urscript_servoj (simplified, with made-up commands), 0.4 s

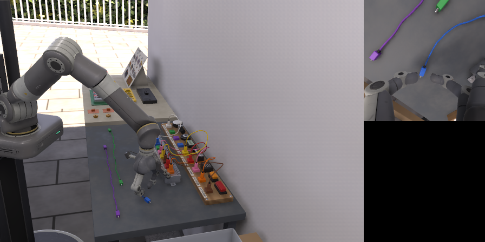R joints 26 46 34 106 155 -47 151, 593 4 51, 0 0 -100, 33 94 0, 25, tips 0 -25 158, 30 124 157, 0 23 160, -30 125 157. Torso joints 772. Base. Camera 910 -1108 863, -15 91 -39, 98 19 6
servoj([0.4599, 0.7955, 0.5945, 1.8441, 2.6987, -0.8267, 2.6397])
rq_move(212)
set_thumb([0.000, -0.025, 0.158])
set_index([0.030, 0.124, 0.157])
set_middle([0.000, 0.023, 0.160])
set_ring([-0.030, 0.125, 0.157])
set_torso([0.772])
set_base([0.000, 0.000, 0.0000])

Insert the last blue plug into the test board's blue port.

servoj([0.4139, 0.8137, 0.5322, 1.8332, 2.7126, -0.7818, 2.7595])
rq_move(215)
set_thumb([0.000, -0.024, 0.157])
set_middle([0.000, 0.022, 0.159])
set_ring([-0.030, 0.123, 0.158])
set_base([0.000, 0.000, 0.0001])
